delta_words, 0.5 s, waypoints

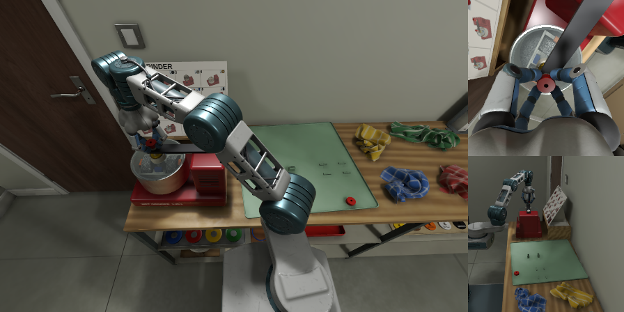R -286 505 452, 0 100 0, -26 0 -97, 30, tips 0 -24 157, 24 0 157, 0 25 157, -25 0 157. Base. Camera 776, 0 79 62, 100 0 0

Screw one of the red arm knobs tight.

R near 1 cw 67 close 15t500508497i486500494m500484493r513500495 B500500500
